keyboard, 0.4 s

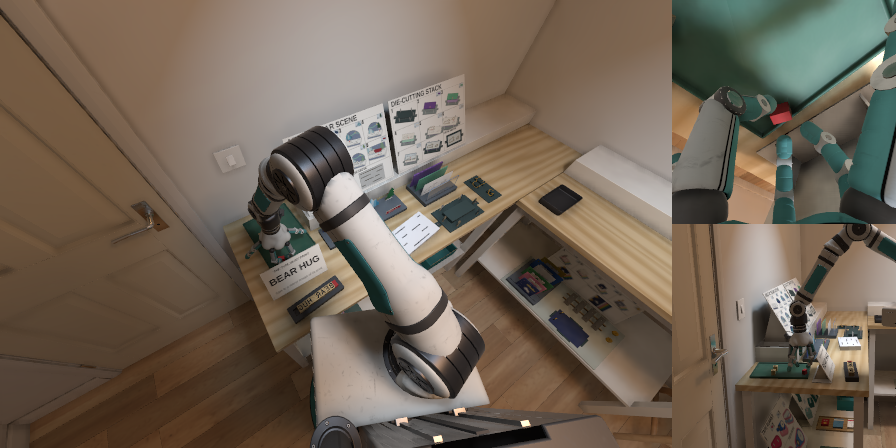R -201 833 441, 4 100 -7, 48 -8 -87, 37, tips 0 -26 147, 113 -36 129, 15 21 147, -15 22 147, -113 -37 129. Base. Camera 1703, 0 83 56, 100 0 0

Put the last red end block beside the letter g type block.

> d3 f16 s5 x5 thumb 0 1 0 index 1 0 -2 middle 0 -1 0 ring 1 -1 0 little -1 0 0
